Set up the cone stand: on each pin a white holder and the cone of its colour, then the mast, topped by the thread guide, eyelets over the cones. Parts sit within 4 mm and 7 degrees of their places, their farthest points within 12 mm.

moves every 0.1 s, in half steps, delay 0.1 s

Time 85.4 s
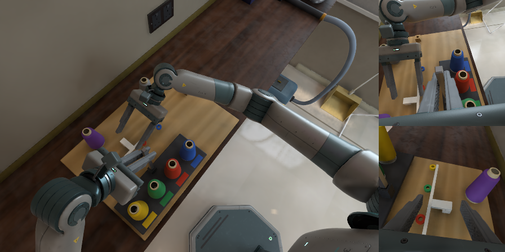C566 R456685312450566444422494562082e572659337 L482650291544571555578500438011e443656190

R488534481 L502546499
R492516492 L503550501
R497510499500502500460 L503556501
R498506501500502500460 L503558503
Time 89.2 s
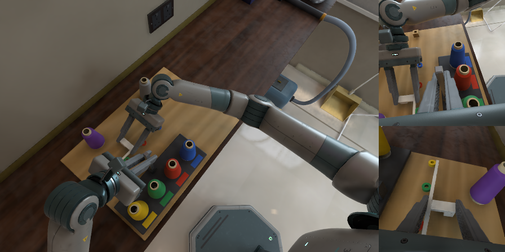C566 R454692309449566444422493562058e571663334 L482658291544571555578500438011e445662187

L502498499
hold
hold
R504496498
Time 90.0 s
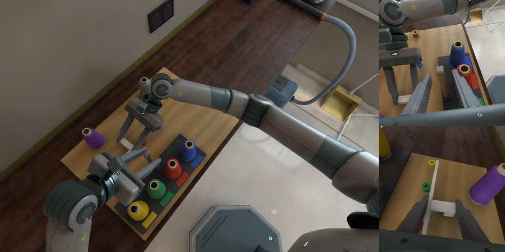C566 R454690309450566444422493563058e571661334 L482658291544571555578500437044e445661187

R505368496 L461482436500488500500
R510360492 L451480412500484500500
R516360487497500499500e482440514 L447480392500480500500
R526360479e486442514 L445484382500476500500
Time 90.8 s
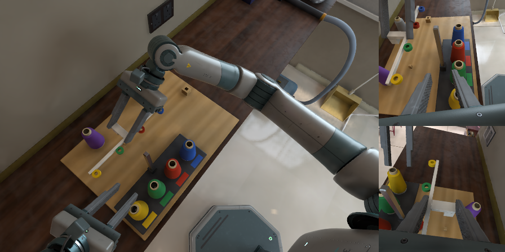C566 R459647304450566444423495563058e568642341 L466654263532571563589500455044e442657153

R588422425497498497500 L387498445497472499500
R591444421 L396498463500476500500
R589466422497498497500 L418498475500482500500
R574490437 L448500485500488500500
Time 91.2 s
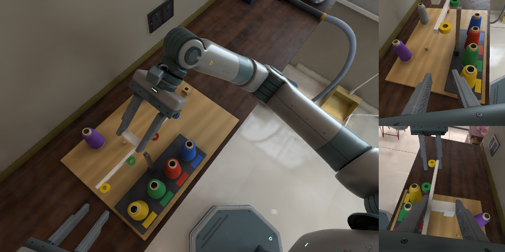C566 R472633292451566443423497563058e572637345 L448653252521571567595500470044e444653138

R550510458
R528520478
R513516490497500499500
hold
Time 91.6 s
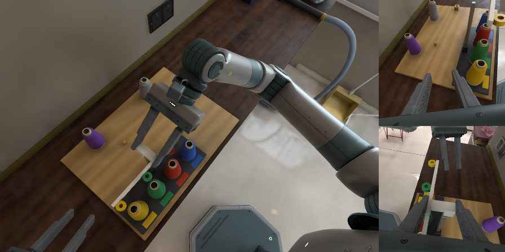C566 R481633283452566442422498563058e576639347 L441653250518571568597499475044e445652135

hold
hold
hold
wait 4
R503506501
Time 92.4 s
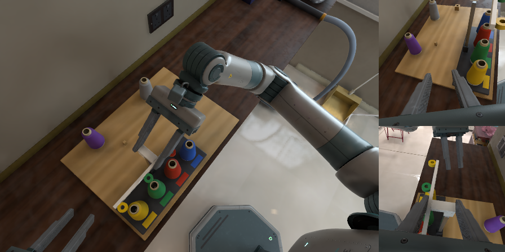C566 R481634283452566442422499563058e577640347 L441654250518571568597500475044e445652135

R503514501
R503524501502498499500
R504528500
R504530500
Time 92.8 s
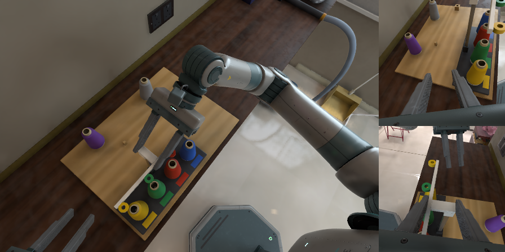C566 R481636283452566442422498562058e577642347 L441654251518571568597500475044e445652135

R505538502 L503498501
R503546503
R503552501500500494500
R501554502
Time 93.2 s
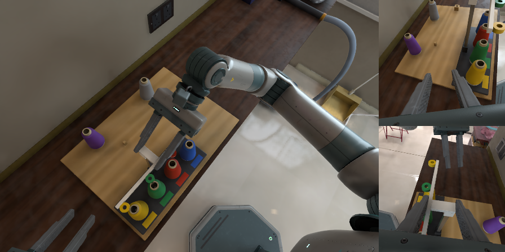C566 R482636283450564442422495562058e579643347 L441653250518571569597500475044e445652135

hold
hold
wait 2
R501542497
R501546497
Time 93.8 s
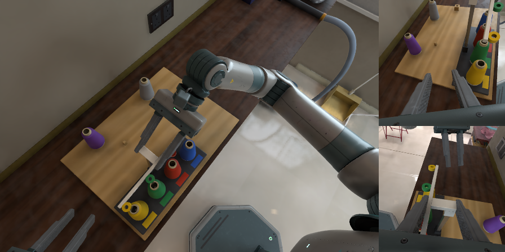C566 R482638283450564442422495562058e580645347 L441653250518571569597500475044e444652135

R501550497
R501552497
hold
hold
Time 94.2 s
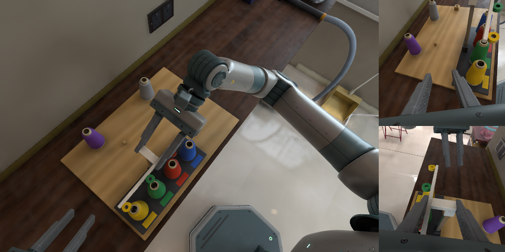C566 R482638283449564442422494562058e580645347 L441653250518571569597500475044e444652135

R499538498
R499522498
R499488498497500493500
R503472497497500497500
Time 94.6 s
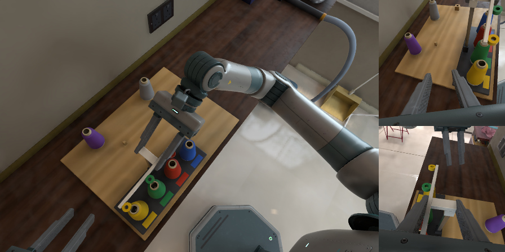C566 R481640283451564441422497562058e580646346 L441654251518571568597499475044e444653136

R506462498490500506500
R509454501483500516500
R510468502481500517500
R507482501482500514500
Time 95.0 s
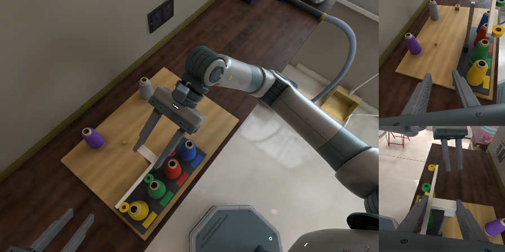C566 R481635283449559438422498562058e580645347 L441653251518571569597500475044e444652135

R503490501
R502496499493500505500
hold
hold
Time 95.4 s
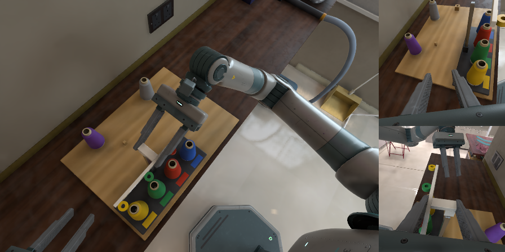C566 R482634283446552434422499562058e583650346 L441653251518571568597500475044e444652135

hold
hold
R501506502499500498500
R499512503500500496500
R499516503
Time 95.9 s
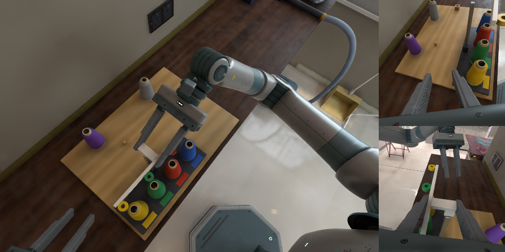C566 R482634283446552434422499563058e583650346 L441653251518571568597500475044e444652135

R500514500
R502514499
R504512500
R504512500
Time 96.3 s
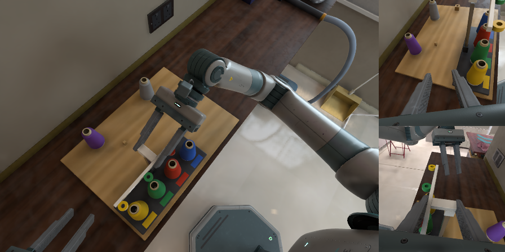C566 R481637284447553434422500562058e583651346 L441653251518571568597500475044e444652135

R503512501
hold
hold
hold
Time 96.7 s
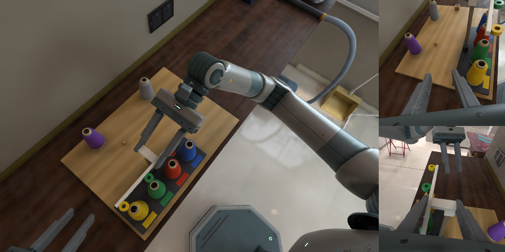C566 R481639284447553434422500562058e583653345 L441653251518571568597500475044e444652135

hold
R504506500
R506512500
R506518498499500498500
R506522498
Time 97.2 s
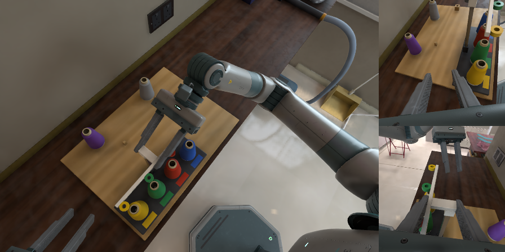C566 R481639284447553434422500562058e584653345 L441653251518571568597500475044e445652135

R506526498498500496500
R506526498
R506518498
hold
